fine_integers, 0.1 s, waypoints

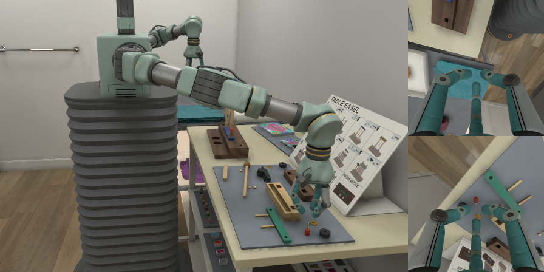R 511 -610 89, 0 0 -100, -24 97 0, 24, tips 0 -19 147, 18 10 147, -17 10 147. L 318 349 280, 0 0 -100, -71 -71 0, 20, tips 0 18 147, 16 -9 147, -16 -9 147. Base. Camera 98 -1361 571, 15 93 -33, 99 -16 2
51098,-60997,8890,-3795,31156,-1,2375,0,-1946,14653,1777,1017,14699,-1696,1003,14692,31770,34898,27969,-29011,12048,83,1982,0,1754,14663,1561,-875,14651,-1601,-886,14672,0,0,0

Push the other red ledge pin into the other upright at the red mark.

51098,-61074,8170,-3707,31130,186,846,0,-1157,14306,695,378,14156,-657,361,14146,31774,34919,27968,-29069,11894,4,2034,0,1787,14619,1595,-930,14652,-1660,-801,14672,-1,-50,-2
